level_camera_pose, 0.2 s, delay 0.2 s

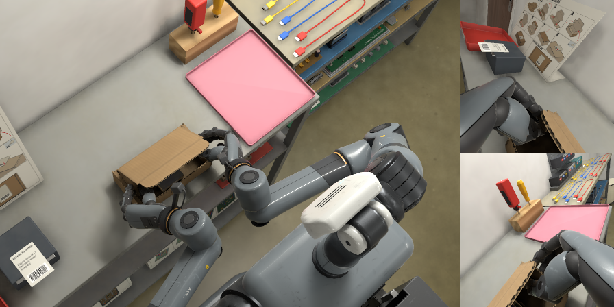R 87 1438 631, -76 58 28, 46 18 87, 20, tips 17 29 123, 25 66 125, 6 65 124, -13 40 66. L -67 1449 511, -20 58 79, 92 -17 36, 0, tips 16 -35 124, 24 -52 125, 6 -52 125, -14 -42 56. Camera 1544, 10 92 39, 99 -11 0
R522860408424558528546518587020t500500500i500500500m500500500r500500500 L483862378480558579592483536000t500500500i500500500m500500500r500500500

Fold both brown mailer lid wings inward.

R537851408424558529546518587020 L483863378481558579592482535000t501488497i499510496m500506497
